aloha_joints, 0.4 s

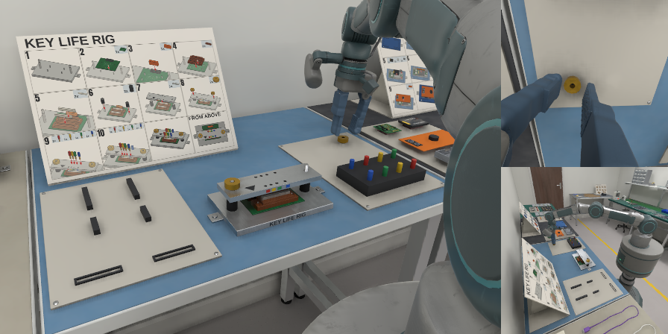R joints 12 74 35 5 73 -19, 784 -136 36, -1 9 -100, -10 99 9, 34. Torso joints 172. Base. Camera -105 198 396, 88 -11 -45, -12 -99 2
[0.207, 1.291, 0.603, 0.093, 1.273, -0.338, 0.38, 0.172, 0.000, 0.000, 0.000]

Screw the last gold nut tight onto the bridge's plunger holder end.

[0.209, 1.317, 0.587, 0.093, 1.262, -0.341, 0.38, 0.172, 0.000, 0.000, 0.000]
